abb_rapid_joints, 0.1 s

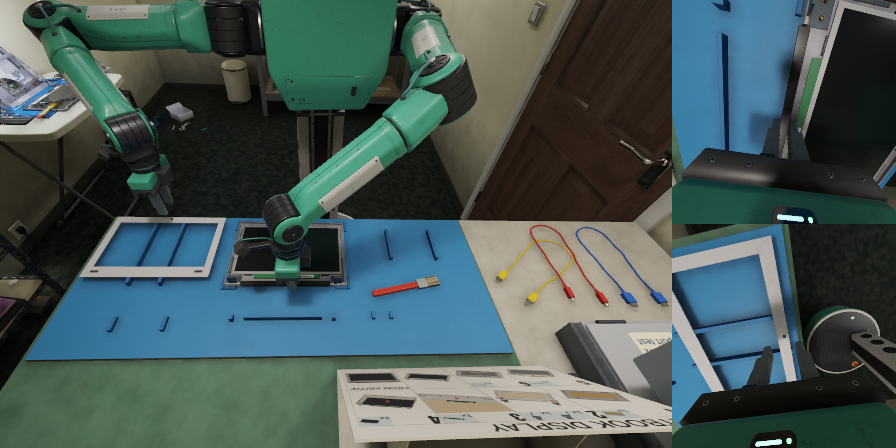R joints 99 93 -121 129 -105 73 -46, 362 -450 83, 0 0 -100, -100 9 0, 34. L joints 92 -9 -124 66 -73 60 155, 592 -131 29, 0 0 -100, -100 10 0, 12. Torso joints 715. Base. Camera 989 -106 640, -68 12 -72, 13 99 5
T_ROB_R: MoveAbsJ [99.4,93.0,-121.4,128.8,-104.9,73.1,-46.5], vmax, fine, tool0;
T_ROB_R: g_MoveTo 33.8;
T_ROB_L: MoveAbsJ [92.3,-9.3,-123.9,66.5,-72.6,59.9,154.8], vmax, fine, tool0;
T_ROB_L: g_MoveTo 11.8;
Set_torso [715.3];
Set_base [0.0,0.0,0.0];

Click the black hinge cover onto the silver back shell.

T_ROB_R: MoveAbsJ [99.4,93.0,-121.3,128.7,-104.8,73.1,-46.5], vmax, fine, tool0;
T_ROB_L: MoveAbsJ [91.8,-9.5,-124.3,66.0,-72.8,59.8,154.8], vmax, fine, tool0;
T_ROB_L: g_MoveTo 0.1;
Set_base [0.0,-0.1,0.0];
